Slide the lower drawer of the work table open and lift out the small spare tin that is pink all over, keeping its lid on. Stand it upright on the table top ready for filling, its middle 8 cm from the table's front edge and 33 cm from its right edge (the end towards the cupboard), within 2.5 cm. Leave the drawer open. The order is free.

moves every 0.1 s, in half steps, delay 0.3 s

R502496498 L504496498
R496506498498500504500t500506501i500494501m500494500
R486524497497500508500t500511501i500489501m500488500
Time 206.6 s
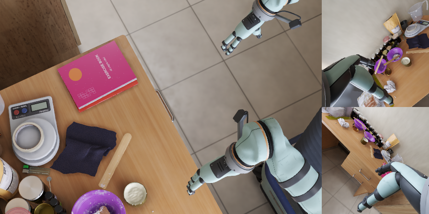C569 R542826421500600500411500455081t513490603i518589604m503590605e589750493 L515791320500600500589500545081t513510603i518411604m503411605e591773288

R470546495495500514500t500512501i500488501m500488500
R454564495490500521500t500509500m500493500e492588503
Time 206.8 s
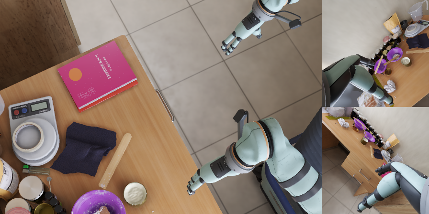C569 R541827420499600499411499455081t513491604i518587605m503588605e589750493 L515791320500600500589500545081t513510603i518411604m503411605e591773288

R448576493487500525500t500512501i500494501m500497500e523638506 L502498500
R447584488487500525500t500501500i500499500m500498500
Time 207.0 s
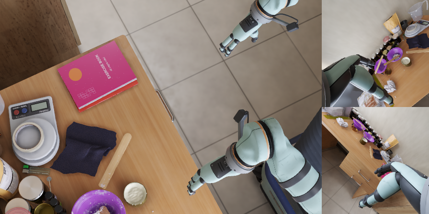C569 R539830420496600498411496455070t513498605i518580606m503581605e587751492 L515791320500600500589500545081t513510603i518411604m503411605e591773288

R447584486487500527500t500501500i500498499m500496500
R447586486485500527500i500500499
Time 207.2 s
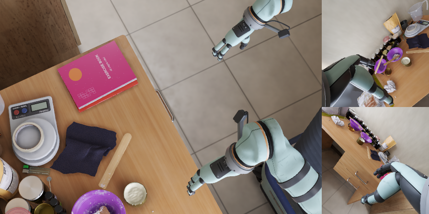C569 R532838420488599494412486455060t513503605i518576606m503577605e586759492 L515791320500600500589500545081t513510603i518411604m503411605e591773288

R447586486487500527500t500504500i500499500
R445586488487500527500t501520498i500489500m500493499
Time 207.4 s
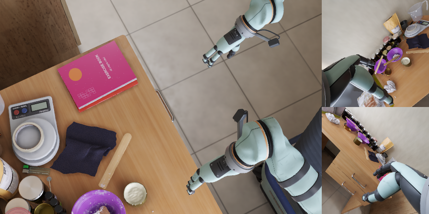C569 R526848418479597490413476456056t513506605i518574606m503576605e589776492 L515791321500600500589500545081t513510603i518411604m503411605e591773288

R445584490487500527500t500499500i500499500m500499500
R451580491489500525500m500501500
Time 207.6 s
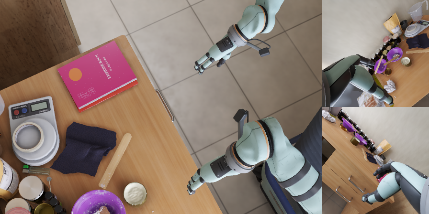C569 R519858416469594484416465458055t513506605i518573605m503573605e593792488 L515791320500600500589500545081t513510603i518411604m503411605e591773288

R462566494492502519500
R476546496495502514500
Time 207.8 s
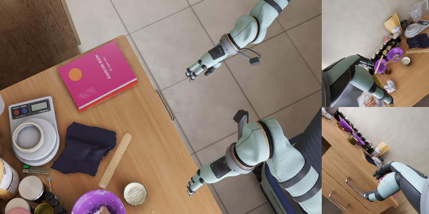C569 R510870414458588478422453460040t513516605i518567606m503570605e600812475 L515791320500600500589500545081t513510603i518411604m503411605e591773288

R488526497495502508500
R498510500
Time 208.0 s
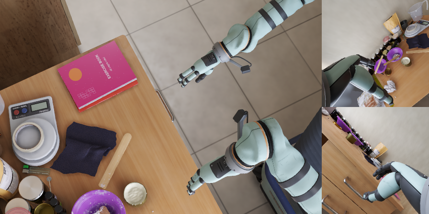C569 R505877413452584475425446461052t513507605i518572605m503572605e603823463 L515791320500600500589500545081t513510603i518411604m503411605e591773288

hold
hold
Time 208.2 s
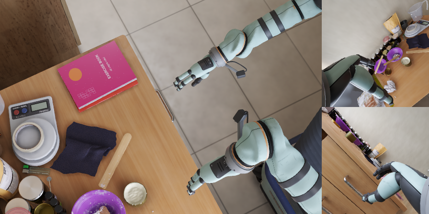C569 R504880413450582474427443462053t513506605i518572605m503572605e604826459 L515791320500600500589500545081t513510603i518411604m503411605e591773288

hold
hold
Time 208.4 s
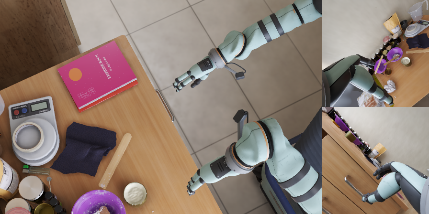C569 R504881413449582473427443463054t513506605i518572605m503572605e604827456 L515791320500600500589500545081t513510603i518411604m503411605e591773288

hold
R504492500
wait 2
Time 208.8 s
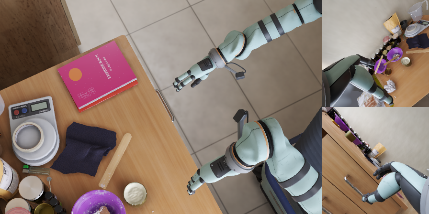C569 R504881413449582474427443463054t513506605i518572605m503572605e604827456 L515791320500600500589500545081t513510603i518411604m503411605e591773288

R502496498
R502500498 L502502498
